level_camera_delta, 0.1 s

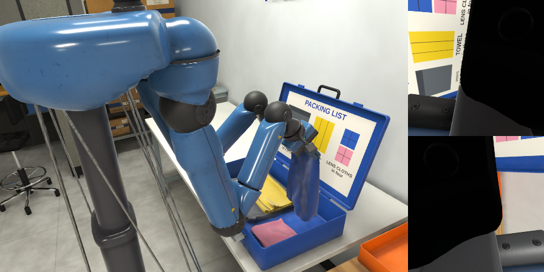R 322 468 793, 61 75 26, 69 -66 29, 2. L 278 467 899, 61 75 25, -69 66 -29, 2. Base. Camera 850, -3 43 90, 100 7 0

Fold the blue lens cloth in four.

R499478500500500500501 L499478500500500500501 B500500500
